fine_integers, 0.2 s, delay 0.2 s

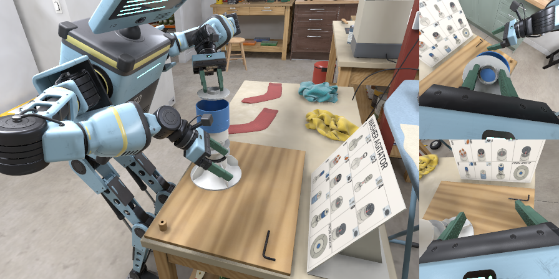R 509 -252 966, 69 27 -67, 36 -93 0, 110. L 408 -29 1099, 35 -72 -60, -90 -44 -1, 43. Camera 698 -890 1443, -29 81 -51, 95 31 -5
50876,-25225,96644,-26953,-4996,-11966,11000,40812,-2901,109884,20789,-13106,10452,4286

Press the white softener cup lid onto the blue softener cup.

50899,-25282,96616,-26944,-4994,-11964,11000,41427,-6504,109271,20786,-13205,10632,3024
